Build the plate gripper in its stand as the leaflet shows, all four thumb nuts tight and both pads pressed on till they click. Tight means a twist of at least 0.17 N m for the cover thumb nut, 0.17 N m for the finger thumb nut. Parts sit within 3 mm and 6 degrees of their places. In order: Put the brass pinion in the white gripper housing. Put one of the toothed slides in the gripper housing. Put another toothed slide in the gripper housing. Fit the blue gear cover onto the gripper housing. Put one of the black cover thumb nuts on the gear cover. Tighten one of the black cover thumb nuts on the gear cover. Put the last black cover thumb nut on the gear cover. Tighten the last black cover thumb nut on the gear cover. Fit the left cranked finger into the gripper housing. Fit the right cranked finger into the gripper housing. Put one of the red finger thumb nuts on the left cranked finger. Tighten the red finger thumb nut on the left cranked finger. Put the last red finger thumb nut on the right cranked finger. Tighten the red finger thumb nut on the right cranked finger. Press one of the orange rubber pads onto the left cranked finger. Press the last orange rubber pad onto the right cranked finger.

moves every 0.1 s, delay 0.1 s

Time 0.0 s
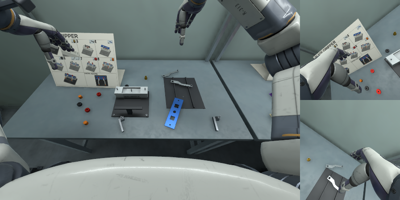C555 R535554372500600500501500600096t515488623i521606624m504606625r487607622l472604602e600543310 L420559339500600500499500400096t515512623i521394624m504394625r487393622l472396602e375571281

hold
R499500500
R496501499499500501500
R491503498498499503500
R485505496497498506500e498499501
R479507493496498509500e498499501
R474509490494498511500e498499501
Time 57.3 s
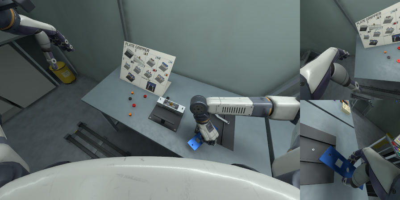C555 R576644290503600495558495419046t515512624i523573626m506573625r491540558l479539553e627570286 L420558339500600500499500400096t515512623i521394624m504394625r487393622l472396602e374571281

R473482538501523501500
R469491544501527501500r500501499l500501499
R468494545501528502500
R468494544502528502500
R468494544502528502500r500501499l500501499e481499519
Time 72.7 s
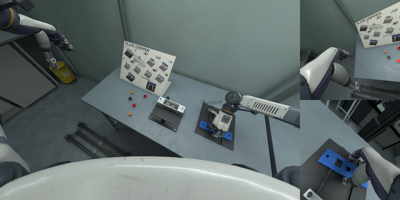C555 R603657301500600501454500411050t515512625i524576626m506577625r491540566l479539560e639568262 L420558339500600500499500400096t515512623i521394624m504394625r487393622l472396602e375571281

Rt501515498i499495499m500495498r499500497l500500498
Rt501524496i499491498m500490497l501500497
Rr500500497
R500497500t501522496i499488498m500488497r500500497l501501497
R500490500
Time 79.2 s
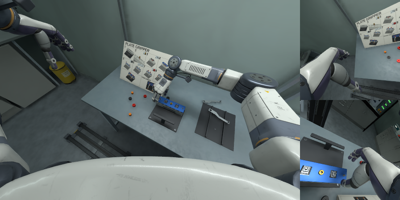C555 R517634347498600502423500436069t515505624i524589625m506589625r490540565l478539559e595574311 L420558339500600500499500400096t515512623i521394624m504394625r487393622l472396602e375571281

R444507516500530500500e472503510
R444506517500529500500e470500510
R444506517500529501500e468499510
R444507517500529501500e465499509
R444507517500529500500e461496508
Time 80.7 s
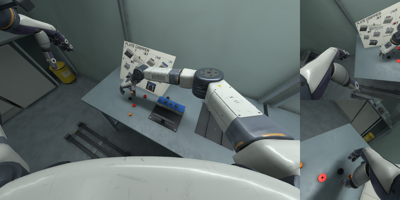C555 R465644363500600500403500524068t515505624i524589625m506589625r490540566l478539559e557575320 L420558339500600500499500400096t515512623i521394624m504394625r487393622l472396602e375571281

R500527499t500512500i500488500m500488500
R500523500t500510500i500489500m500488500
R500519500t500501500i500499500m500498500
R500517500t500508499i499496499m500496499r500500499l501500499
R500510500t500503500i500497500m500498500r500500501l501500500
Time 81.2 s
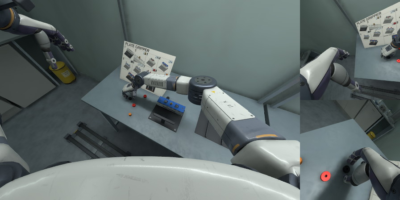C555 R465656363500600500403500524040t515519624i524574626m506574626r490540566l478539559e554582317 L420558339500600500499500400096t515512623i521394624m504394625r487393622l472396602e374571281

R500504500
Rt500505499i500497500m500496499r500500499
Rt500499500i500499500m500499500r500499500
Rt500499500r500499500
Rt500502501i500495500m500496501r500500501
Ri500495500
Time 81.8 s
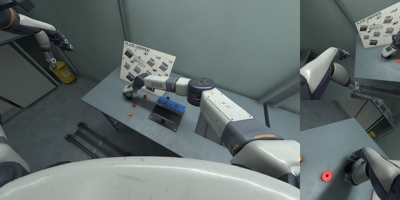C555 R465658363500600500403500524031t515524624i524570625m506570625r490540566l479539559e554584317 L420558339500600500499500400096t515512623i521394624m504394625r487393622l472396602e374571281

Rt500504500i500495500m500495500
Rt499505500i500495500m500494500
Rt499505500i500495500m500494500
Ri500495500m500494500
Rt501503499i500499500m500498499
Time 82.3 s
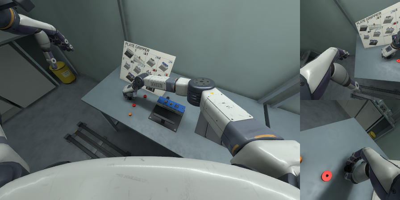C555 R465657363500600500403500524019t515528625i524563626m506563626r490540566l479539559e554584317 L420558339500600500499500400096t515512623i521394624m504394625r487393622l472396602e375571281

Rt501509497i499497498m500496497r500500498l500500499
Rt502515495i499495497m500494496r500500497l500500497
Rt501515496i499494498r500500497l501500497
R500499500i499493498m500493497r500500497
R500497500r500500497l501501498
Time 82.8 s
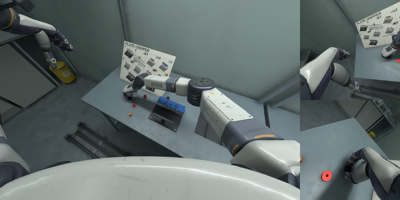C555 R465658363500600500403500524017t515530624i524562625m506562625r490540564l479539557e554584317 L420558339500600500499500400096t515512623i521394624m504394625r487393622l472396602e374571281

R504489499500496500500r500500497l500500498e506493503
R511479497500489500500r500500497l500500498e514489504
R523474495500480500500t501514496r500500497l500500498e522491503
R536476492500470500500e527497500
R544480491500463500500r500501498l500501498e524499499
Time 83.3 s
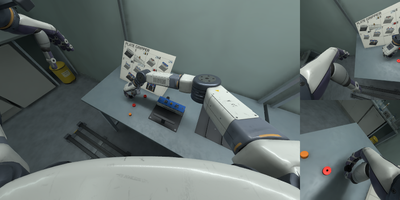C555 R469650362500600501400500510017t515530624i524562625m507562625r490540559l479539554e559581318 L420558339500600500499500400096t515512623i521394624m504394625r487393622l472396602e375571281

R546482490499460500500e518497499
R546483490499460500500e512494501
R546482490499460500500r500501499l500501499e509491502
R546482490499460499500
R546482489499460499500
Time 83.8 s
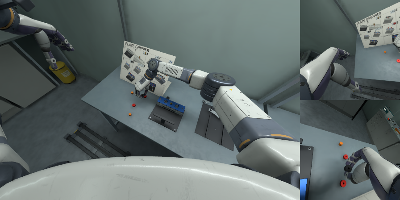C555 R492641357499600501416500446017t515530624i524562625m507562625r490541557l479541552e569578318 L420558339500600500499500400096t515512623i521394624m504394625r487393622l472396602e375571281

R547482489499460499500r499501499l500501499
R547482490499460499500e509484502
R542486491499464499500
R534493493500471499500
R523498495499480499500
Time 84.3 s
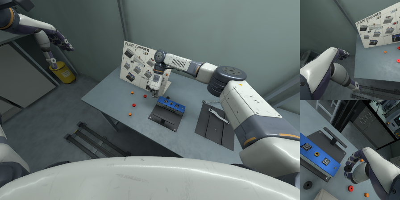C555 R515632352499600501468500405017t515530624i524562625m507562625r490542556l478542551e574572319 L420558339500600500499500400096t515512623i521394624m504394625r487393622l472396602e374571281

R511500497499490499500
hold
hold
hold
R501507500500500499500
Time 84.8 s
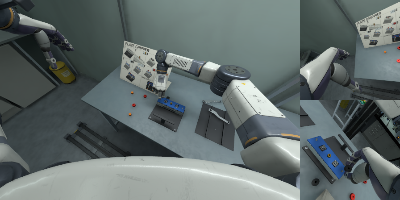C555 R520631350499600500485500401017t515530624i524562625m507562625r490542556l478542551e575571319 L420558339500600500499500400096t515512623i521394624m504394625r487393622l472396602e375571281

R501513501
R501515501500500499500
R500511501
R500508500
R499506499
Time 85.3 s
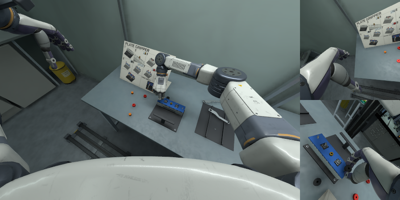C555 R521636351500600500485500401017t515530624i524562625m507562625r490542556l478542551e574573318 L420558339500600500499500400096t515512623i521394624m504394625r487393622l472396602e375571281

R500505499
R500504500
R500503500
hold
hold
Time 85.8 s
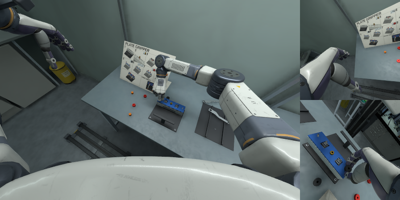C555 R521639351500600500485500401017t515530624i524562625m507562625r490542556l478542551e573575318 L420558339500600500499500400096t515512623i521394624m504394625r487393622l472396602e375571281

hold
R500502500
R500504500500504500500
R500504500501523500500e520501495
R500502499501543500500e538504490
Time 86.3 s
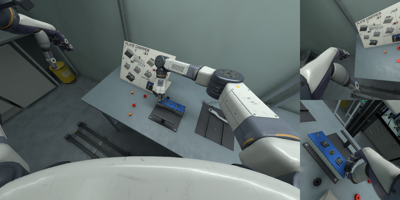C555 R521640351501600500484500401017t515530624i524562625m506562625r490542556l478542551e573575318 L420558339500600500499500400096t515512623i521394624m504394625r487393622l472396602e375571281

R501501499500555501500
R501501499500558501500e554506479
R500501500500559501500t503515496m499494499r500501500
R500501500500558501500
R501501500500554501500e541495477
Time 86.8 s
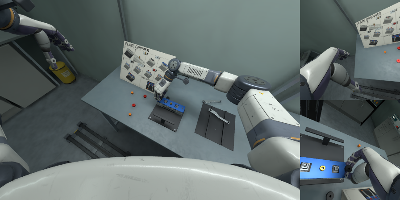C555 R520640351502600501414502449017t514530624i524561625m506562625r490542556l478542551e595577310 L420558339500600500499500400096t515512623i521394624m504394625r487393622l472396602e374571281

R501501500501548501500
R501502500501544501500
R501502500501541501500
R501502500500539501500
R500502499500538500500t503514496m500493497
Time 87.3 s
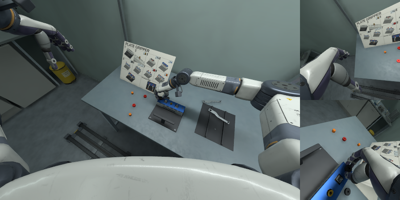C555 R521640351501600501407501536017t515530624i524562625m506562626r490543556l478542551e611573301 L420559339500600500499500400096t515512623i521394624m504394625r487393622l472396602e374571281

R500502499500539500500
R500502500500540500500
R501502500500543500500
R501502500501550500500
R500502500501556500500
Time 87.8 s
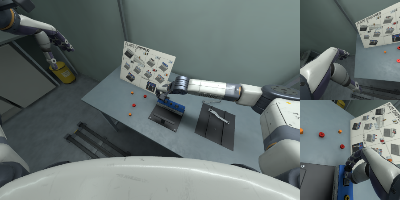C555 R521640351501600500445501583017t515530624i524562625m506562626r490543556l478542551e611578300 L420559339500600500499500400096t515512623i521394624m504394625r487393622l472396602e374571281

R500502500501559500500
R500502500500558500500e454524517
R501502500500558499500
R501501500500549499500
R500501500500528499500
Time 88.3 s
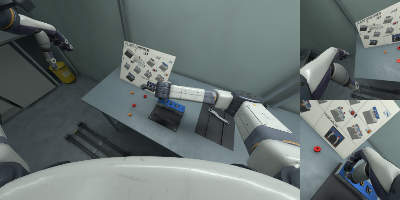C555 R521640351499600500539500592017t516530624i524562625m506561625r490543556l478542551e592591306 L420558339500600500499500400096t515512623i521394624m504394625r487393622l472396602e375571281

hold
hold
hold
R501501500t501511497i499494499m500495498
Rt500504499i499498499m500498499
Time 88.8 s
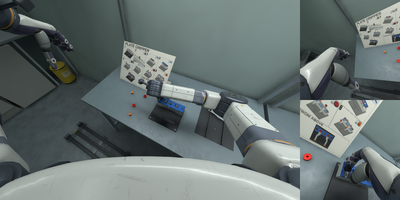C555 R521640351500600500560500580017t516530624i524562625m506561625r490543556l478542551e585595307 L420558339500600500499500400096t515512623i521394624m504394625r487393622l472396602e374571281

Rt500499500i500501500m500501500
Rt500497500i500503500m500503500
Rt500496500i500505500m500505500
R500501500t500494500i500507500m500508500r500499504l500499501
Rt499496500i500505500m500506500l501498505
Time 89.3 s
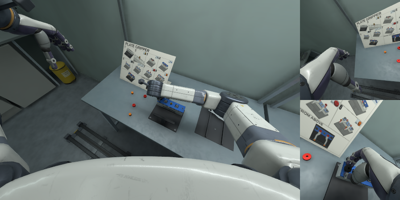C555 R521640351500600500560500580023t516527624i524565625m506565625r490543556l478542551e586595307 L420558339500600500499500400096t515512623i521394624m504394625r487393622l472396602e374571281

Rt499498500m500503500r500497504l500498504
Rr500499505l501498506
R504500505r500499505
R507499510t500501500r500500504l501499504
R504499513
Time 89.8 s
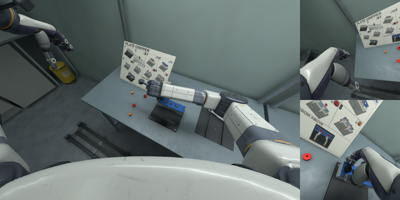C555 R522641352500600500560500580033t515522624i524570625m506570625r490540564l479539558e587594307 L420558339500600500499500400096t515512623i521394624m504394625r487393622l472396602e375571281

R499499512r500500501l500500501
R498500513t501507499e495495505
R501500514t503510499
R506500513t503513499
R510500509t501515498
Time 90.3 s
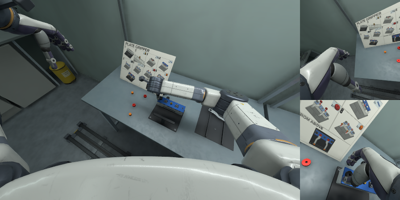C555 R522640357500600500560500580041t515514625i524570625m506570625r490540566l478539559e585593309 L420558339500600500499500400096t515512623i521394624m504394625r487393622l472396602e375571281

R514500504t499516498
R516500499t495513498
R513501493
R509501489t494500499
R503500489t496496500
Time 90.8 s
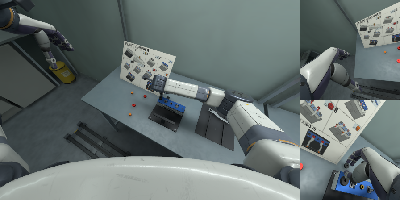C555 R527640358500600500560500580022t516533623i524570625m506570625r490540566l478539559e589592307 L420558339500600500499500400096t515512623i521394624m504394625r487393622l472396602e374571281

R499500490t497493501
R495501491t499492502
R492501493t501492502
R488501497t502490502
R486500502t504490502
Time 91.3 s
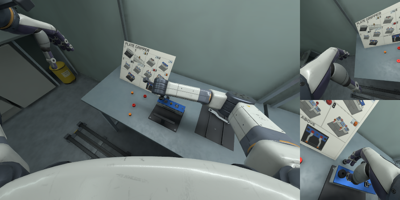C555 R526640353500600500560500580026t510529623i524570625m506570625r490540566l478539559e589594306 L420558339500600500499500400096t515512623i521394624m504394625r487393622l472396602e374571281

R486500506t506491502
R488500510t510495501e489496506
R494500513t511501500
R500500514t510505500
R506500512t506509499
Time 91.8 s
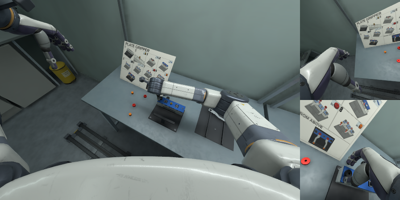C555 R522641355500600500559500580041t514514625i524570625m506570625r490540566l478539559e586593308 L420558339500600500499500400096t515512623i521394624m504394625r487393622l472396602e375571281

R509499509t503510499
R512500503t499510499
R513500499t496510499
R513500495
R512501491
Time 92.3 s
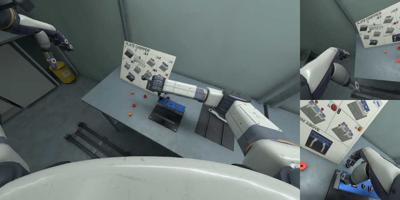C555 R526640358500600501560500580029t526526624i524570625m506570625r490540566l478539559e589592307 L420559339500600500499500400096t515512623i521394624m504394625r487393622l472396602e375571281

R507501488t490499500
R502502487t487495501
R495502488t488490502
R490502491t491488502
R488501497t496489501
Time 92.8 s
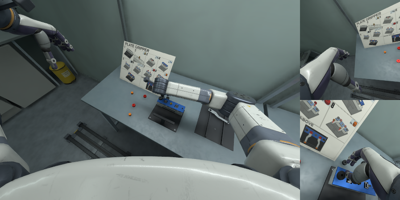C555 R527641354500600500560500580024t512532623i524570625m506570625r490540566l478539559e590593306 L420558339500600500499500400096t515512623i521394624m504394625r487393622l472396602e374571281

R488500503t500492501
R489500507t504494501
R491499510t507497501
R495500512t510501501e493495505
R499500513t511505501
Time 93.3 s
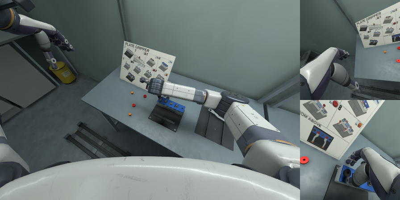C555 R522641354500600500560500580039t505516624i524570625m506570625r490540566l478539559e586594308 L420558339500600500499500400096t515512623i521394624m504394625r487393622l472396602e374571281

R505500512t511510500
R510500510t508514499
R514500505t504515499
R515500500t499515498
R513501494t495510498
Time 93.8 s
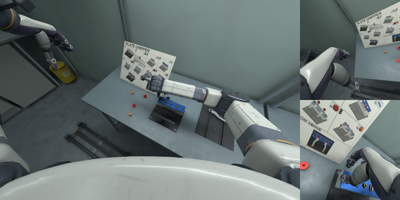C555 R524641358500600500560500580033t525522625i524570625m506570625r490540566l478539559e588593307 L420559339500600500499500400096t515512623i521394624m504394625r487393622l472396602e375571281

R512501491t493507499
R507500488t491501500
R501501488t490496501
R495501490t490492502
R491502492t492489502
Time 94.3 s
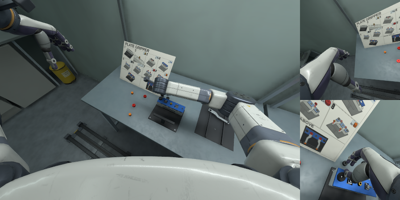C555 R527641355500600501560499580020t518536622i524570625m506570625r490540566l478539559e590593306 L420559339500600500499500400096t515512623i521394624m504394625r487393622l472396602e374571281

R488501496t496486502
R487501500t501486502
R488501506t504488502
R489500510t508492502
R494500513t511498501e493495506
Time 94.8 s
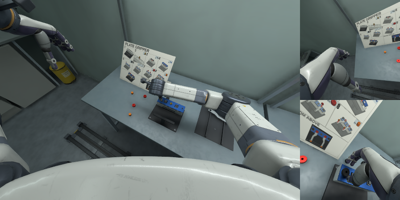C555 R523641354500600500560500580035t505520624i524570625m506570625r490540566l478539559e587594307 L420558339500600500499500400096t515512623i521394624m504394625r487393622l472396602e374571281

R499500513t512504501
R506500512t509508500
R510500508t506511500
R513500504t502513499
R514500500t498514499
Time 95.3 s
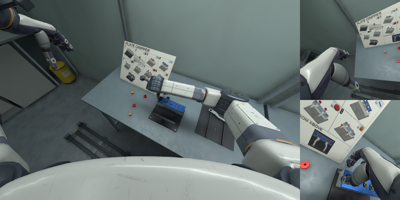C555 R523641358500600500560500580040t522515625i524570625m506570625r490540566l478539559e587592308 L420558339500600500499500400096t515512623i521394624m504394625r487393622l472396602e375571281

R514500495t495512498
R512501491t490509498
R509501488t487506499
R503501487t488498501
R497501488t489493501
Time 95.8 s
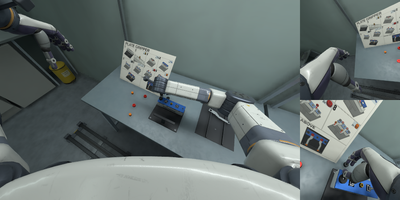C555 R527641356500600501560499580021t521535622i524570625m506570625r490540566l478539559e590593306 L420558339500600500499500400096t515512623i521394624m504394625r487393622l472396602e375571280

R491501492t493490501
R487501497t496489501
R487501502t500490502
R484500502t504491502
R481499500t508494502e484499507
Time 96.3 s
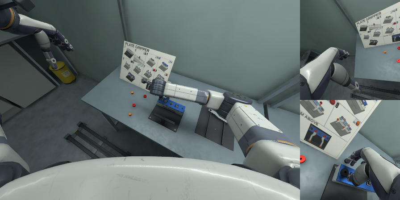C555 R524641353500600500560500580030t505525623i524570625m506570625r490540566l478539559e588594307 L420558339500600500499500400096t515512623i521394624m504394625r487393622l472396602e374571281

R488499496t510499501
R500499492t506502500
R506499493t503504500
Rt501504500
R501499499
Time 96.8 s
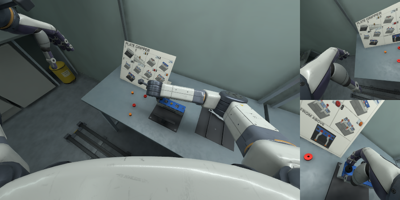C555 R521641351500600500560500580033t515522625i524570625m506570625r490540566l478539559e586594307 L420558339500600500499500400096t515512623i521394624m504394625r487393622l472396602e375571281

R499500500
hold
hold
R500499500
R501497500
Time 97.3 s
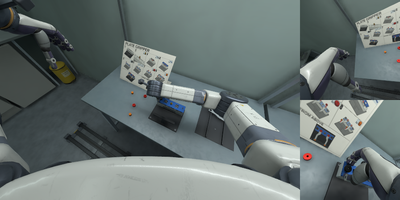C555 R521640350500600500560500580031t516524625i524570625m506570625r490540566l478539559e586594307 L420558339500600500499500400096t515512623i521394624m504394625r487393622l472396602e375571281

R500495500
R500493500500497500500
R500494500500478500500
R501496501500457500500e539480492
R502498500500444499500e549475487
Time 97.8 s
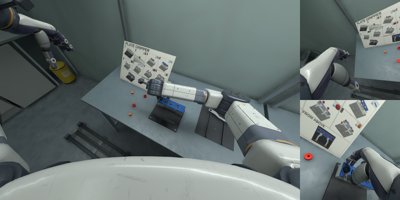C555 R521638351500600500551500586031t516524625i524570625m506570625r490540566l478539559e589592307 L420558339500600500499500400096t515512623i521394624m504394625r487393622l472396602e375571281

R502499500500442500500
R500500499499442500500
R499500500499442501500e535474485
R499499500500447501500e524468493
R500499501500454501500
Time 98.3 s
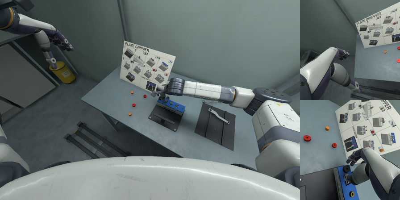C555 R521638350502600499457501590031t516524625i524570625m506570625r490540566l479539559e609581301 L420558339500600500499500400096t515512623i521394624m504394625r487393622l472396602e374571281

R501499500500458501500
R501500501500461501500
R500500501500462501500
R499500501499462500500
R499499501499459500500e484504511
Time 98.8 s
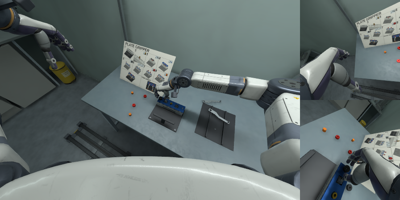C555 R521638351501600501407501538031t516524625i524570625m506570625r490540566l479539559e611571302 L420558339500600500499500400096t515512623i521394624m504394625r487393622l472396602e374571281

R500500500500455501500
R499500500500451501500e471509517
R499500499499446500500
R499499500500443499500e452502525
R499500500500442499500
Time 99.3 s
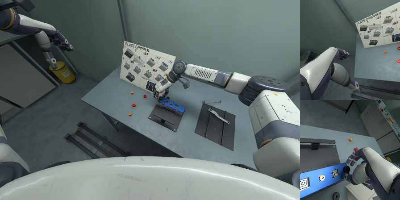C555 R521638351500600501409501460031t516524625i524570625m506570625r490540566l479539559e599575309 L420558339500600500499500400096t515512623i521394624m504394625r487393622l472396602e374571281

R499501500500442499500e446495521
R500503500499442499500
R501506500500456499500
R501510500500478499500
R502510500
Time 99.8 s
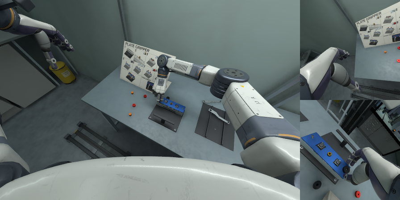C555 R520639350499600500480500402031t516524625i524570625m506570625r490540566l479539559e575574318 L420558339500600500499500400096t515512623i521394624m504394625r487393622l472396602e375571281

hold
hold
hold
Rt500501500i499499500m500499500
Rt500505500i499495500m500495500
